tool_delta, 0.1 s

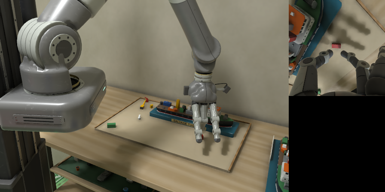R 207 499 924, 0 100 0, 7 0 -100, 23, tips 0 -24 176, 30 124 157, 0 22 178, -30 123 159. Base. Camera 567, 0 39 92, 100 -1 0

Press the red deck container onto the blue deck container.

R500500501500500500499t500500500i500500501m500500500r500502499 B500500500
